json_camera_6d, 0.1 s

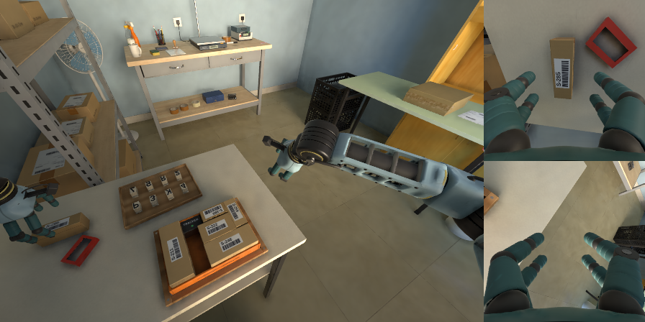R 121 4 590, -13 19 97, 40 -89 23, 53, tips 19 -35 131, 19 34 131, -19 34 131, -19 -35 131. L -542 162 511, -10 65 76, 44 71 -55, 79, tips 19 48 131, 19 -47 131, -19 -48 131, -19 47 131. Base. Camera 1386, 0 -73 -68
{"right": {"position": [0.121, 0.004, 0.590], "rotation": [-0.905, -0.423, -0.042, 0.403, -0.886, 0.228], "gripper": 0.053, "thumb": [0.019, -0.035, 0.131], "index": [0.019, 0.034, 0.131], "middle": [-0.019, 0.034, 0.131], "ring": [-0.019, -0.035, 0.131]}, "left": {"position": [-0.542, 0.162, 0.511], "rotation": [0.894, -0.275, 0.355, 0.437, 0.711, -0.551], "gripper": 0.079, "thumb": [0.019, 0.048, 0.131], "index": [0.019, -0.047, 0.131], "middle": [-0.019, -0.048, 0.131], "ring": [-0.019, 0.047, 0.131]}, "base": [0.000, 0.000, 0.000]}

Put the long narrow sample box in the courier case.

{"right": {"position": [0.121, 0.004, 0.590], "rotation": [-0.905, -0.423, -0.042, 0.404, -0.886, 0.228], "gripper": 0.053, "thumb": [0.019, -0.036, 0.131], "index": [0.019, 0.035, 0.131], "middle": [-0.019, 0.035, 0.131], "ring": [-0.019, -0.035, 0.131]}, "left": {"position": [-0.548, 0.161, 0.522], "rotation": [0.896, -0.301, 0.327, 0.445, 0.618, -0.648], "gripper": 0.079, "thumb": [0.019, 0.048, 0.131], "index": [0.019, -0.048, 0.131], "middle": [-0.019, -0.048, 0.131], "ring": [-0.019, 0.048, 0.131]}, "base": [0.000, 0.000, 0.000]}
